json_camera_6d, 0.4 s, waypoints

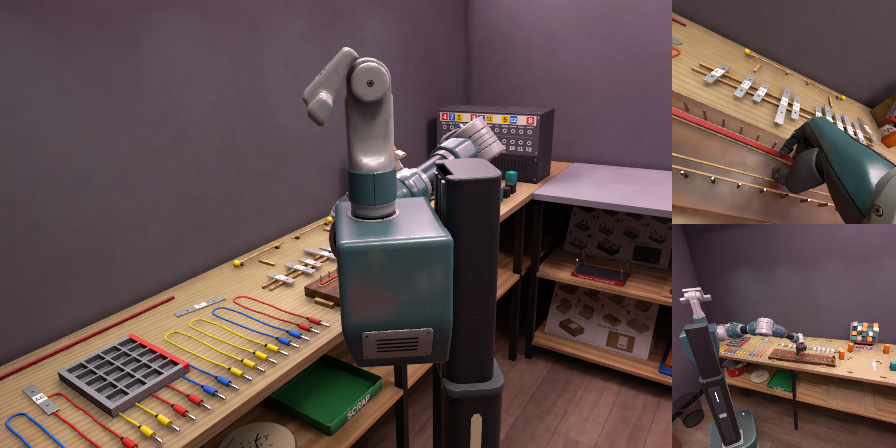R 119 82 1567, -11 97 20, -69 -22 69, 10, tips 15 30 124, 15 65 126, 7 44 74, -10 40 66, -21 39 60. Base. Camera 670, -6 -94 -34
{"arm": {"position": [0.119, 0.082, 1.567], "rotation": [-0.715, 0.062, -0.696, -0.690, -0.218, 0.690], "gripper": 0.010, "thumb": [0.015, 0.030, 0.124], "index": [0.015, 0.065, 0.126], "middle": [0.007, 0.044, 0.074], "ring": [-0.010, 0.040, 0.066], "little": [-0.021, 0.039, 0.060]}, "base": [0.000, 0.000, 0.000]}

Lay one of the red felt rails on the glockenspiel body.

{"arm": {"position": [0.118, 0.069, 1.560], "rotation": [-0.715, 0.063, -0.696, -0.691, -0.211, 0.691], "gripper": 0.008, "thumb": [0.015, 0.030, 0.124], "index": [0.015, 0.062, 0.125], "middle": [0.006, 0.044, 0.074], "ring": [-0.010, 0.040, 0.066], "little": [-0.021, 0.039, 0.060]}, "base": [0.000, 0.000, 0.000]}
